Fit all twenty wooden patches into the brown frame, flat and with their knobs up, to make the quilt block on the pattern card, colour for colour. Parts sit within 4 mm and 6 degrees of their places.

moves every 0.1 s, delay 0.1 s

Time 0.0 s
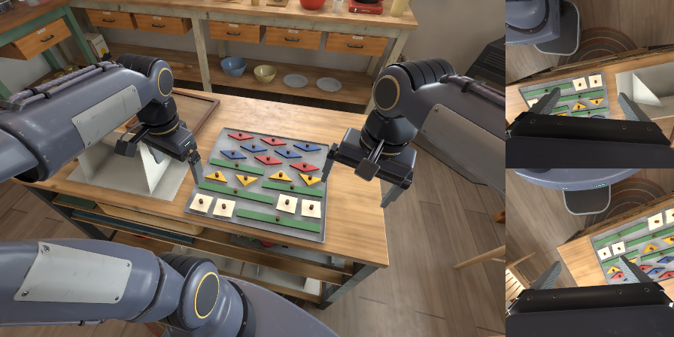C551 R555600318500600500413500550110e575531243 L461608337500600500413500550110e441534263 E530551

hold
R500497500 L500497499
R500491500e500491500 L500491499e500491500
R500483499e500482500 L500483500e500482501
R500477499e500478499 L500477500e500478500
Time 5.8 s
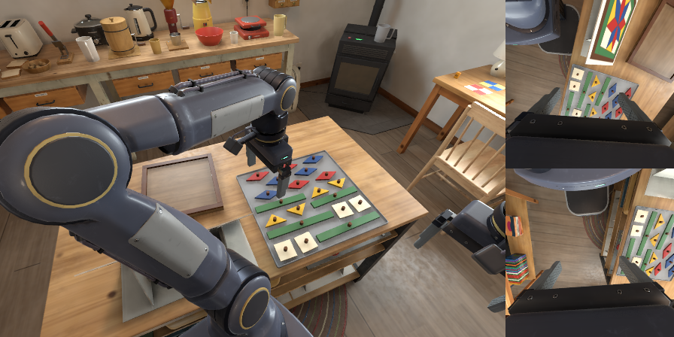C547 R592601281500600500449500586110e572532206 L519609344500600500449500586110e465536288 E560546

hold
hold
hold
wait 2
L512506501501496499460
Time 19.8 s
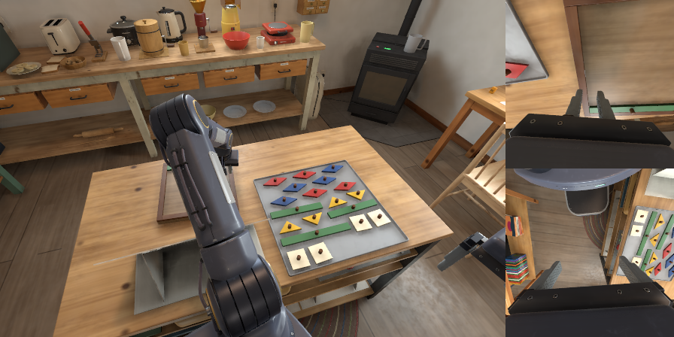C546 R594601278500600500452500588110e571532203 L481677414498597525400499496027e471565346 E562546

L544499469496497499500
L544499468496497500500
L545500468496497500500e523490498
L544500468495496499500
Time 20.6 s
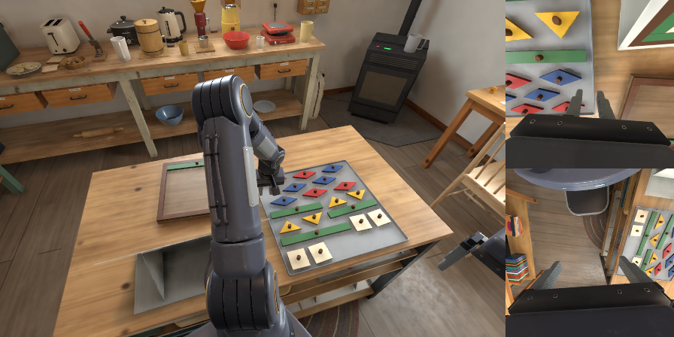C546 R594601278500600500452500588110e571532203 L521677387498599513401500485027e493555344 E562546

L544500468496496499500
L544500468496496499500e521500502
L545500467496497499500e522502503
L544502469497497499500e524504502
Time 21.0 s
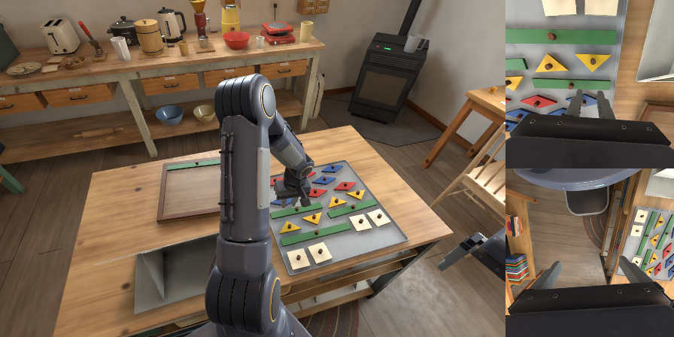C546 R593602278500600500452500588110e571532203 L541678373498600507402500480027e503556345 E562546

L544504469497496499500
L540508471496496499500
L534512476496497499500
L524515483
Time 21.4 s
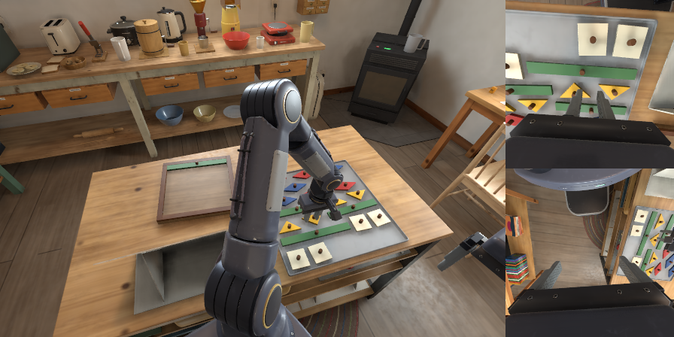C546 R593601278500600500452500588110e571532203 L558681361499600501403499474027e515559346 E562546

L512517490499499499500
L504514495499499499500
L501506499
L500501500
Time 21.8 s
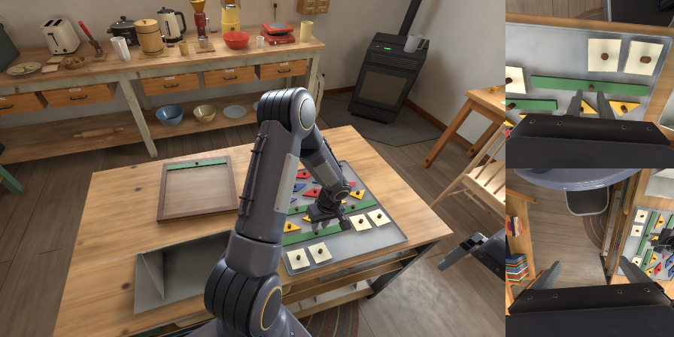C546 R593601278500600500452500588110e571532203 L562687359500600500404500473027e520563348 E562546

hold
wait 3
L498500500
hold
hold
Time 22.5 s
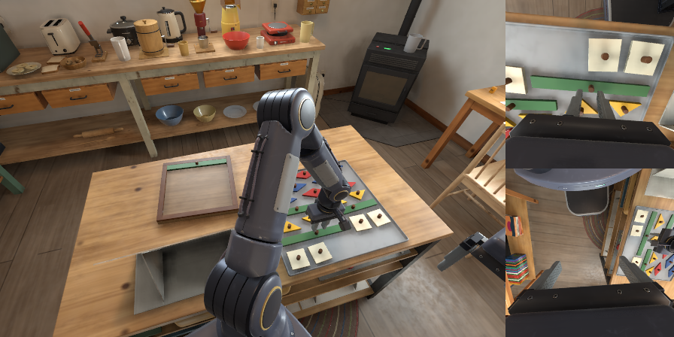C546 R593601278500600500452500588110e571532203 L562687359500600500404500473027e520563348 E562546

hold
L498503498
L498507497
L498510497
L498510499
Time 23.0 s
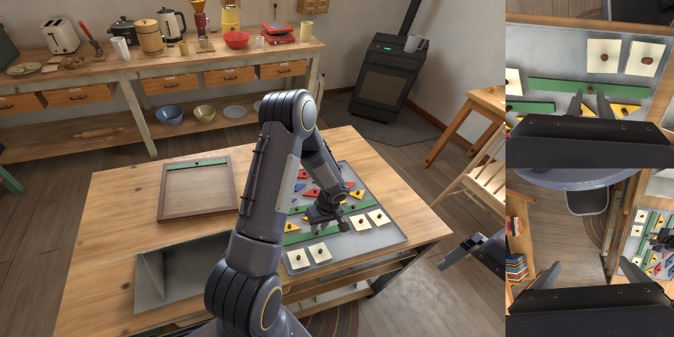C546 R593601278500600500452500588110e571532203 L561690358500600500404500473027e521564349 E562546

L499510499
L499509500
L499505500
hold
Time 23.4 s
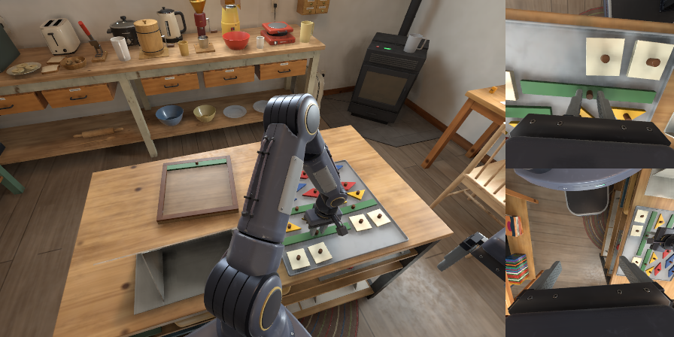C546 R593601278500600500452500588110e571532203 L561693358500600500404500473027e523567350 E562546

hold
L499500499500500500481
hold
hold
hold
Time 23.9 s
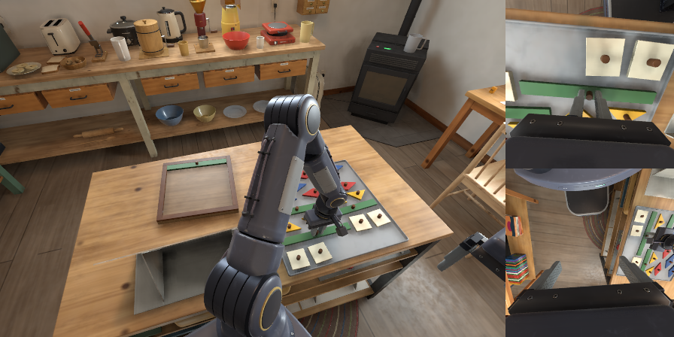C546 R593601278500600500452500588110e571532203 L561693358500600500404500473012e523567350 E562546

hold
hold
L499497500
L500489500e491495500
L499479502e486489497
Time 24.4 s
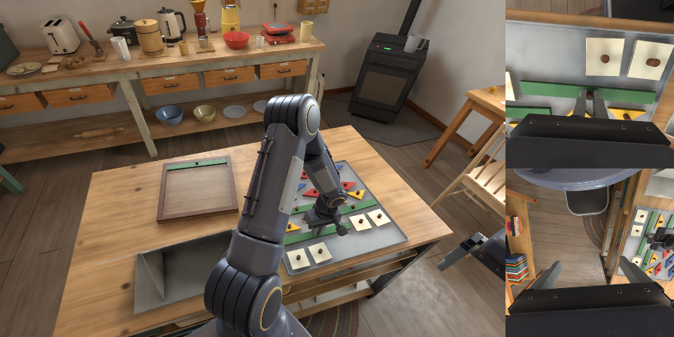C546 R593601278500600500452500588110e571532203 L561691358500600500404500473012e521566350 E562546

L494472510
L489471520500501500500
L483478532
L478485540
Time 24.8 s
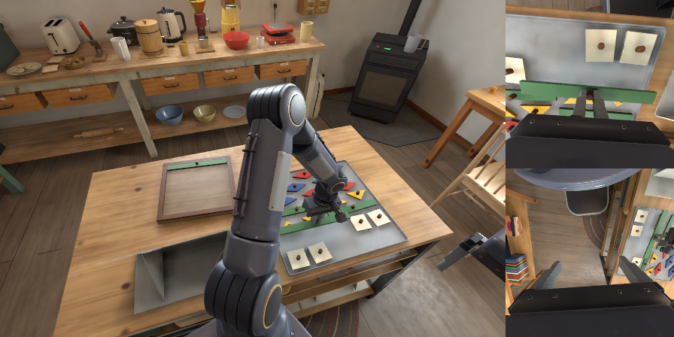C546 R593602278500600500452500588110e571532203 L557680367500600500403500474012e512560348 E562546

L475491543499501500500
L472495544
L469497542500501500500e478510509
L467498540501501500500e478511509
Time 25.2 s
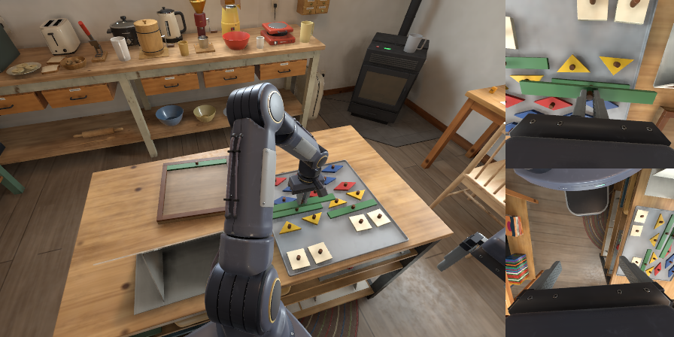C546 R593602278500600500452500588110e571532203 L545678385500600499403500475012e502563351 E562546

L463499538501501500500
L461500536
L458500531500501500500
L456499526
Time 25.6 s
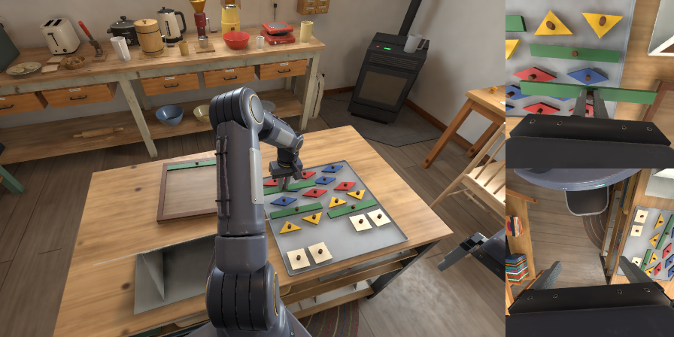C546 R593601278500600500452500588110e571532203 L528678401500600499403500477012e493567354 E562546

L453499520
L450499515501501500500
L449499508
L448499502e474499493
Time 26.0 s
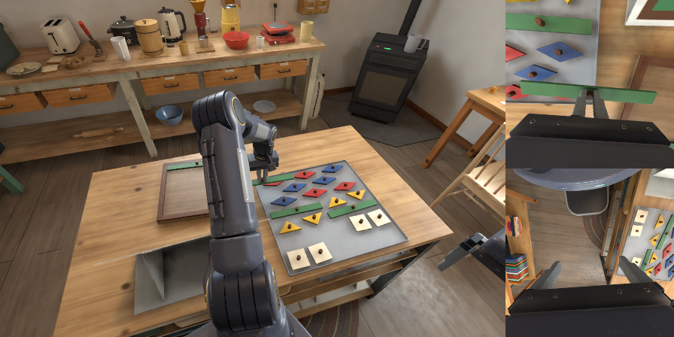C546 R593601278500600500452500588110e571532203 L507678408500600500402500478012e484568353 E562546

L450499495500501500500e474497491
L448499490e476495489
L451499486e478493487
L451500481500501500500
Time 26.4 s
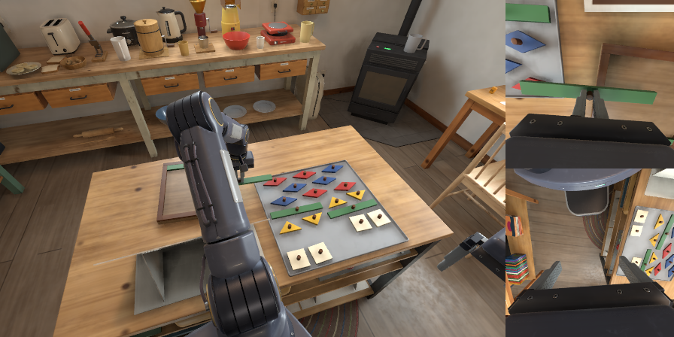C546 R594602278500600500452500588110e571532203 L485678404500600500402500479012e473566348 E562546

L453500478
L453501474
L456503472500501501500
L459505472
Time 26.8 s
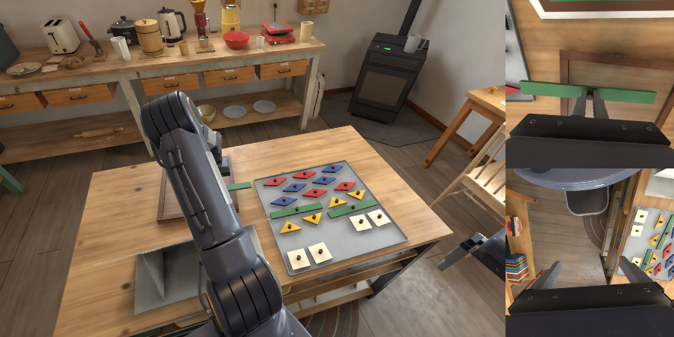C546 R594602278500600500452500588110e572532203 L465679394500600500402500481012e465562341 E562546

L463507473
L471509478e483502490
L482512485499501500500e486506495
L489513491e492507500
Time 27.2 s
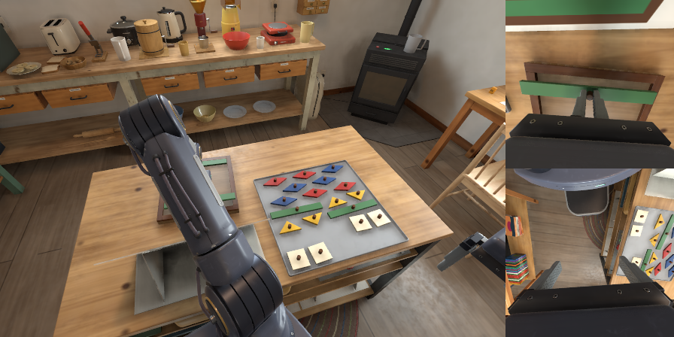C546 R594602278500600500452500588110e572532204 L452683384500600500402500482012e458563336 E562546

L496508496500500500500
hold
hold
hold
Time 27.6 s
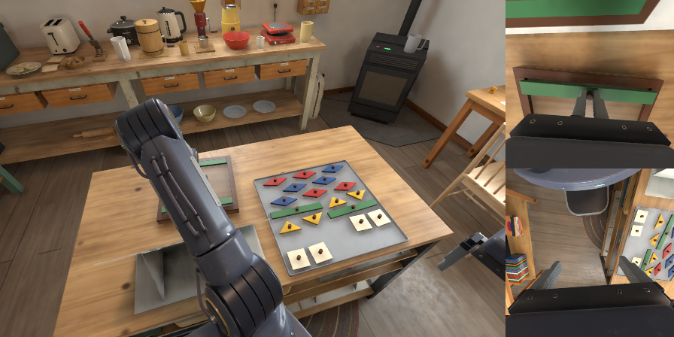C546 R594601278500600500452500588110e572532203 L451685383500600500402500482012e457564337 E562546

L499499500500500501500
L498500500500500502500
L498502500500500502500
L499504500500500502500
L501503500
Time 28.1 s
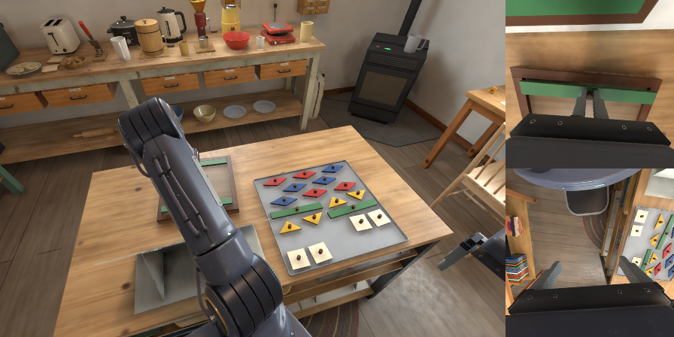C546 R594601278500600500452500588110e572532203 L450686383497600499402497482012e459564338 E562546

L502502499
L501503499500500499500
L501504499500500498500
L500504498501500497500
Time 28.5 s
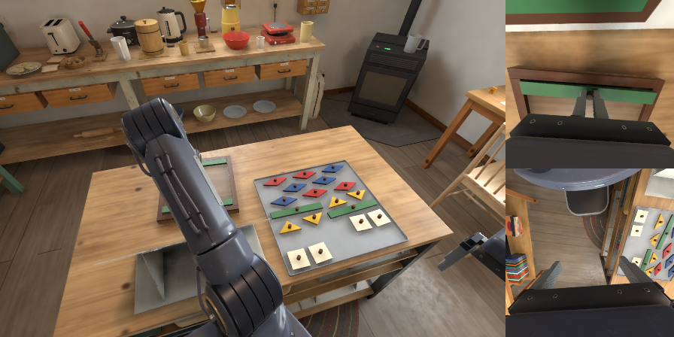C546 R594601278500600500452500588110e572532203 L451687384497600499402497482012e458566339 E562546

L499503497
L499502497500500499500
L499502499
hold
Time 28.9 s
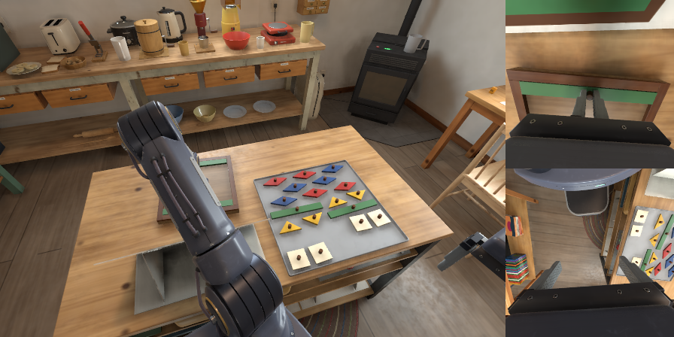C546 R594601278500600500452500588110e572532203 L451689383500600500402500482012e457567338 E562546

hold
L500500499500500500515
hold
hold
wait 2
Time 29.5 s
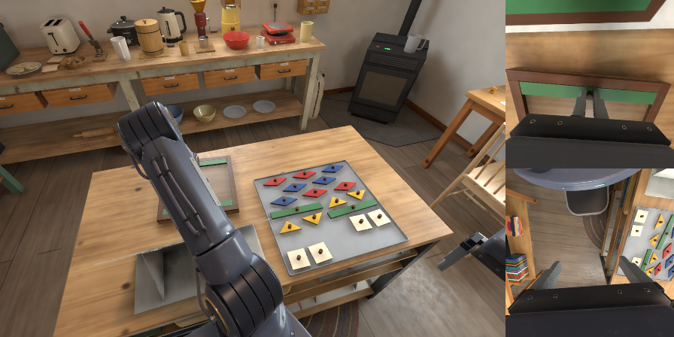C546 R594601278500600500452500588110e572532203 L451689383500600500402500482023e457567338 E562546

hold
L499498499
L499491499
L502483499
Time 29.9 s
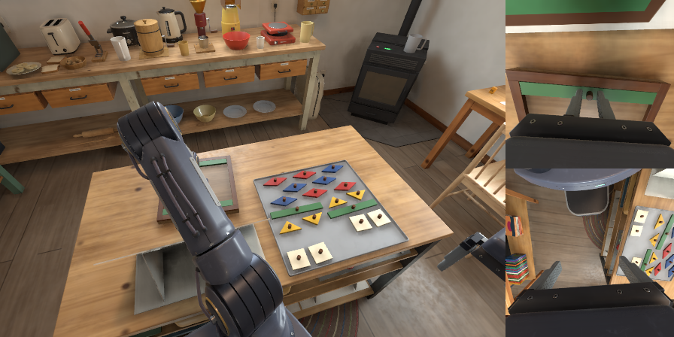C546 R594601278500600500452500588110e572532203 L451688383500600500402500482027e457565338 E562546

L512478499
L524477500501499500500
L538482500
L547490499501499500500
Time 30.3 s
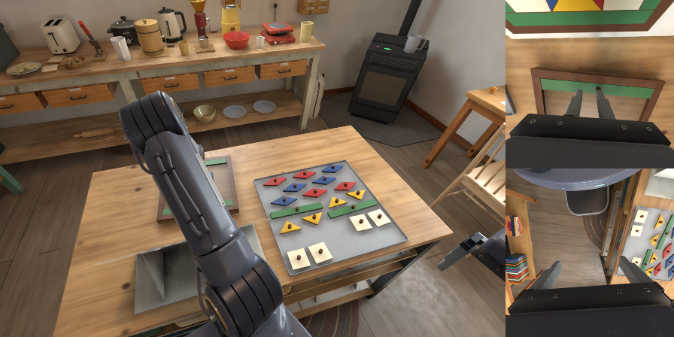C546 R594601278500600500452500588110e572532203 L461679383500600501402500481027e464558335 E562546

L551495499
L552497500500499500500
L551499500501499500500e519497507
L553500499501499500500
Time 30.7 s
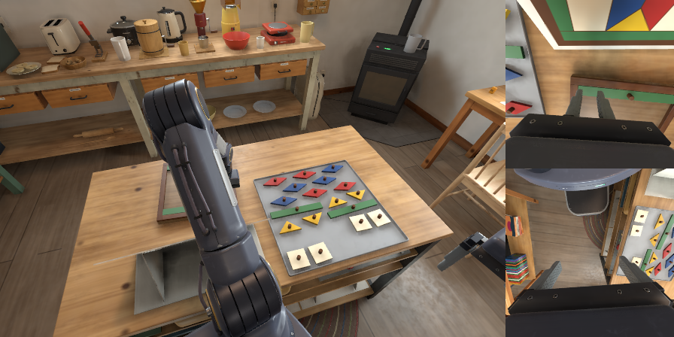C546 R594601278500600500452500588110e571532203 L484678383499600502402500479027e473555338 E562546

L553500499
L553499499501499500500
L551499499
L551499499
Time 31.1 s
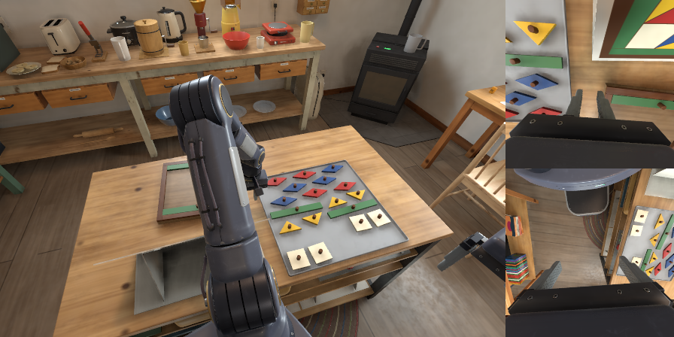C546 R594601278500600500452500588110e571532203 L507678383499600503402500478027e484555342 E562546

L551500500501499500500
L551501500e523508511
L551502499501499500500
L549505499
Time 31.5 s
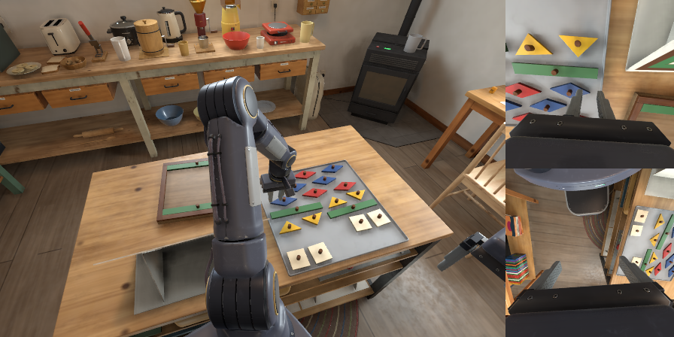C546 R594601278500600500452500588110e571532203 L530678383498600504403499477027e495558347 E562546

L543510500501499500500
L535514500
L522516499
L510516499
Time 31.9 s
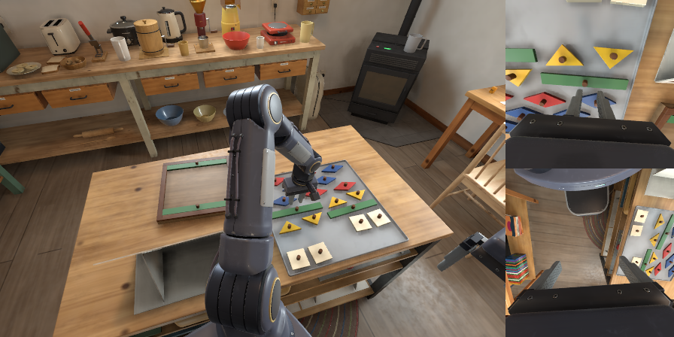C546 R593601278500600500452500588110e571532203 L545684383498600505403499476027e506565352 E562546

L503510500
hold
hold
hold
L500507498
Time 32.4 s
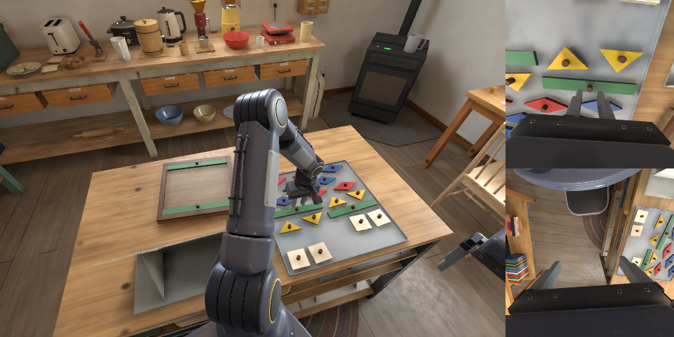C546 R593601278500600500452500588110e571532203 L547687384498600505403500476027e508566353 E562546

L500514498
L500515499
L499512499
L499506499
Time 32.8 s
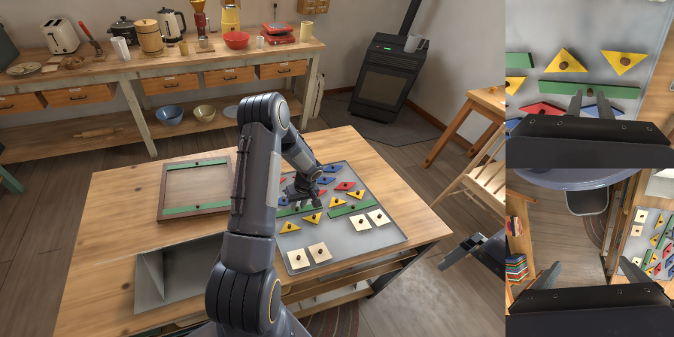C546 R593601278500600500452500588110e571532203 L547692383498600505403499476027e510570355 E562546

hold
hold
L499500500500499500481
hold
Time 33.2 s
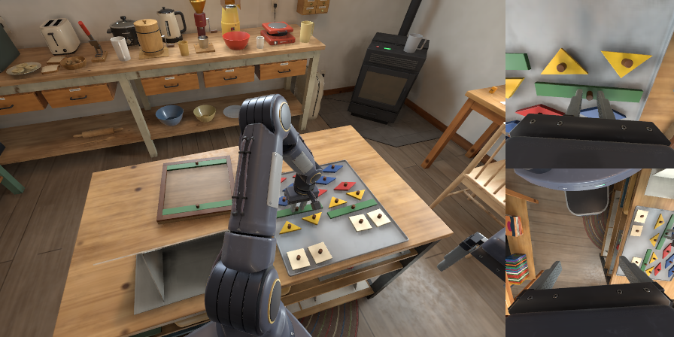C546 R593601278500600500452500588110e571532203 L547693383498600505403500475027e510570355 E562546

hold
hold
hold
hold
L500497499
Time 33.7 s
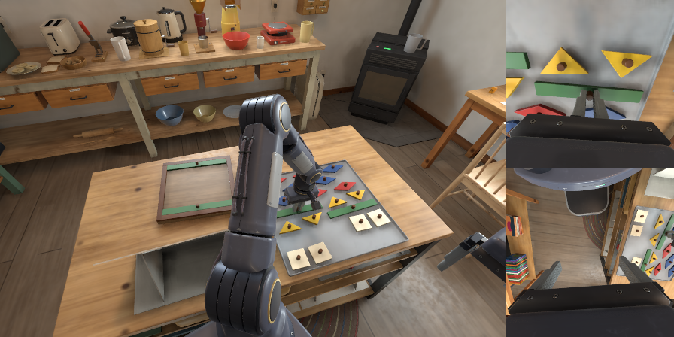C546 R593601278500600500452500588110e571532203 L547693383498600505403500475012e510571355 E562546

L500488499
L498478500e489488494
L490471503500495499500
L480470507500490500500
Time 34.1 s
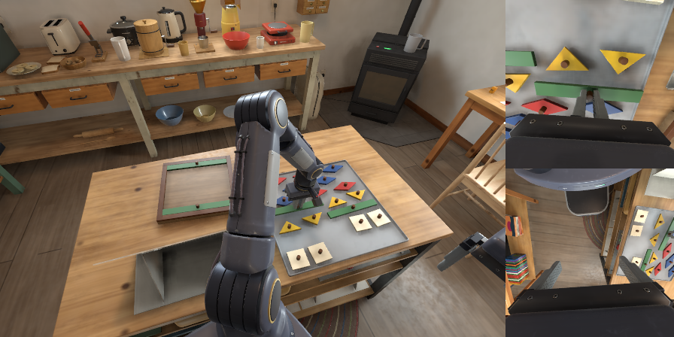C546 R593601278500600500452500588110e571532203 L545685384499600505404500472012e506565353 E562546

L467475513500486500500
L455484517500484500500
L449493519500484500500
L448497518500484500500
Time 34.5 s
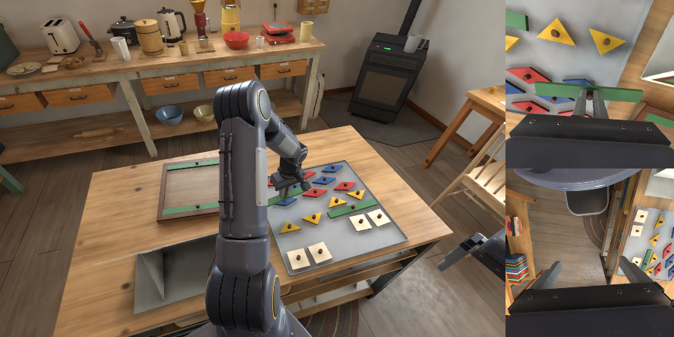C546 R593601278500600500452500588110e571532203 L528678391498600504413500451012e496560349 E562546

L447499517500483500500
L448499515500483500500
L447499515501483500500e478503499
L447499513501484501500
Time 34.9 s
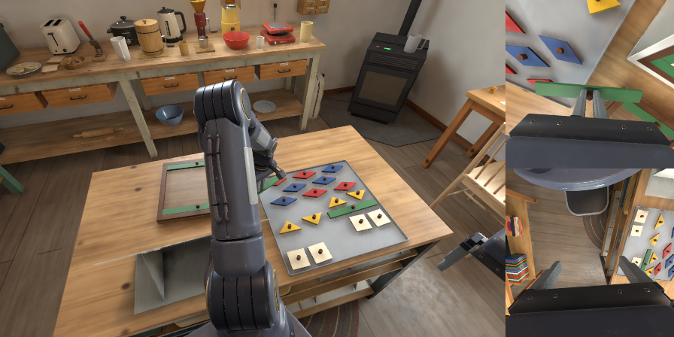C546 R594601278500600500452500588110e571532203 L505678398497600504428500430012e487560347 E562546

L446499512500483501500
L447500511500483500500
L447500510500484500500
L447499509500484500500
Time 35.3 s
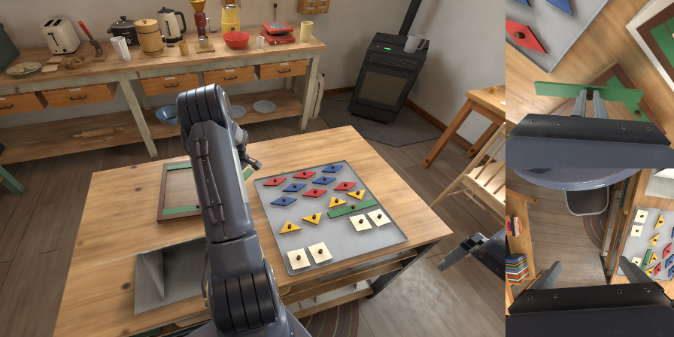C546 R594602278500600500452500588110e571532203 L481678403495600502448500414012e479562347 E562546

L446499508501483500500
L446500506501483500500e479511500
L445499505500484500500e478513500
L446499504500484500500e480514501
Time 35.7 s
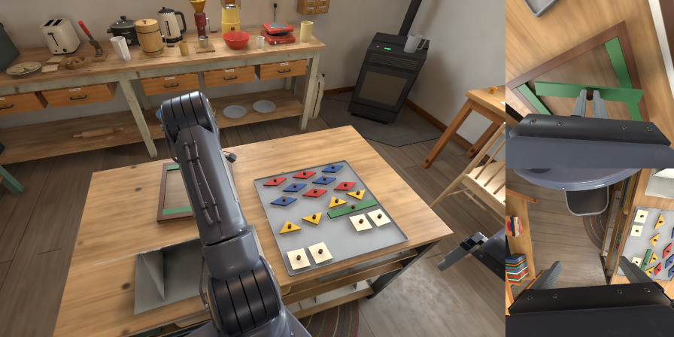C546 R594601278500600500452500588110e572532203 L457678406495600501472500404012e470567347 E562546

L446499504500484500500
L445500502500483501500
L446502501501483501500
L447504500501484500500
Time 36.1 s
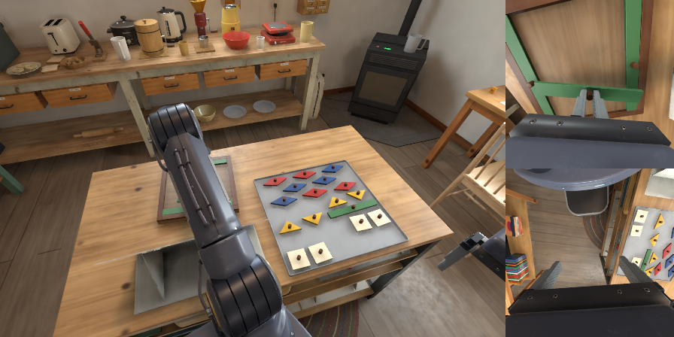C546 R594601278500600500452500588110e572532203 L433678407495600500497500400012e462575348 E562546

L455508499500486500500
L465511499500488500500
L477513499500491501500
L488513499501494501500
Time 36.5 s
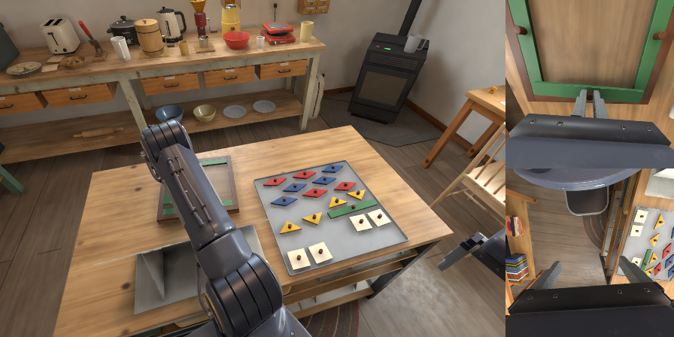C546 R594601278500600500452500588110e572532203 L418683407495600499516500401012e456586349 E562546

L496508499
hold
L500499499500500500500
L500499499
hold
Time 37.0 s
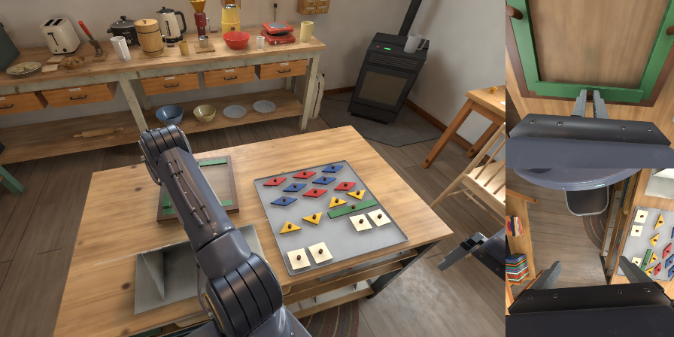C546 R594601278500600500452500588110e572532203 L417685407494600499518500402012e455587350 E562546

L500499500501500500500
L500499500503500500500
L500501500503500500500
L500504499502500500500
L501504498
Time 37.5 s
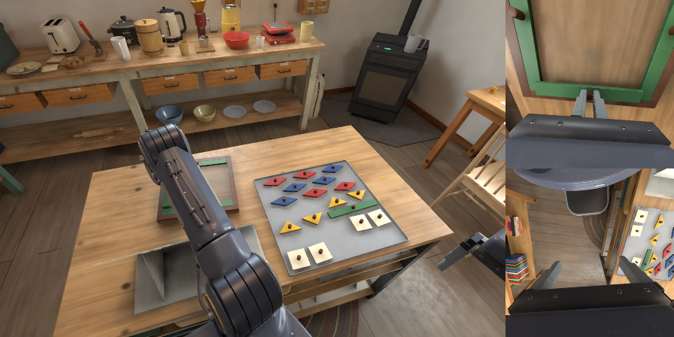C546 R594601278500600500452500588110e572532203 L417686407494600503518504402012e455586349 E562546

L501503496
L500502497499500500500
L499503498498500500500
L499504500497500500500
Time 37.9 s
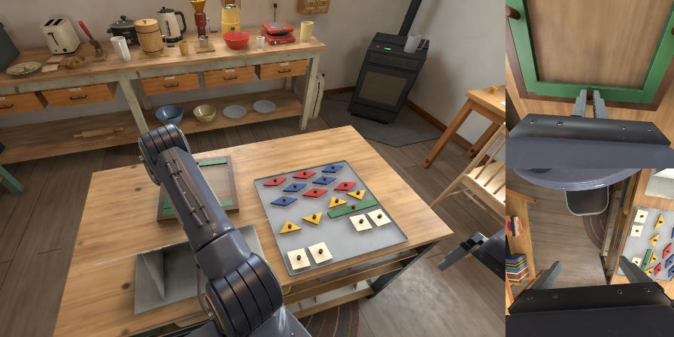C546 R594601278500600500452500588110e572532203 L417687407494600502518503402012e455587350 E562546

L498504500
L498502500499500500500
L499501499
L499501499
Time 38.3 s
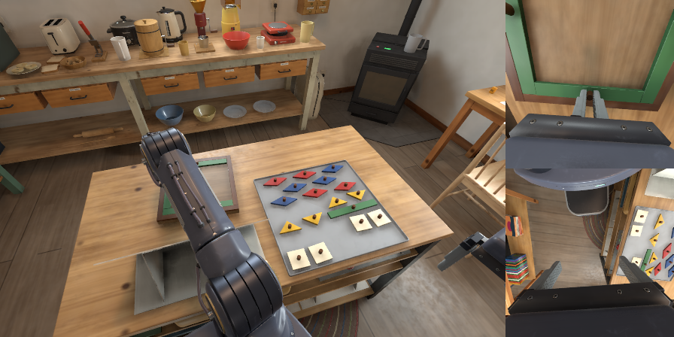C546 R594601278500600500452500588110e572532203 L416689407495600499518500402012e455590350 E562546

L499500499500500500500
hold
hold
L499500499500500500515
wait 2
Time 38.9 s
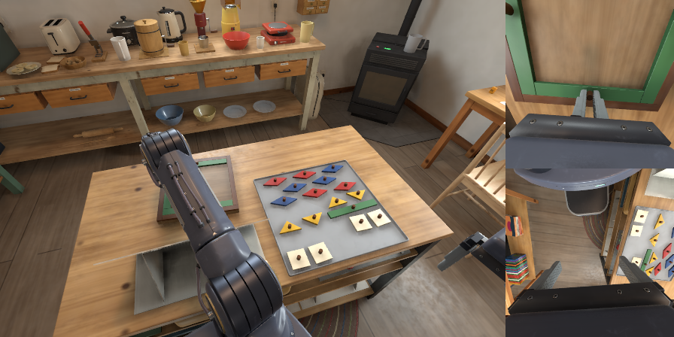C546 R594601278500600500452500588110e572532203 L416689407495600499518500402012e455590350 E562546

hold
hold
hold
L501494500
